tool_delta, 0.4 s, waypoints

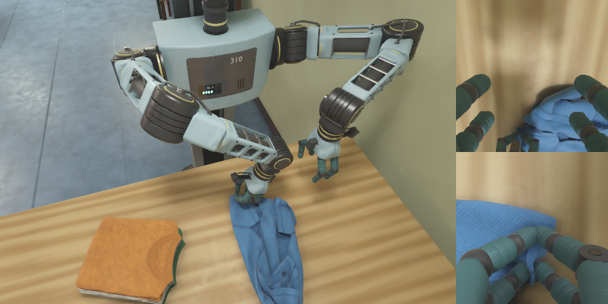R 55 736 373, -36 93 -10, -27 0 96, 0, tips 19 -1 131, 19 7 133, -19 8 133, -19 -8 133. L 253 599 407, 0 100 -1, 30 -1 -95, 69, tips 19 43 131, 19 -42 131, -19 -43 131, -19 43 131. Base. Camera 1567, 1 80 60, 100 -1 0

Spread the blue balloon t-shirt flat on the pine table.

R519501494501487499500t500528480i500458466m500457465r500543465 L500500500500500500487t500496500i500506500m500506500r500494500 B500500500
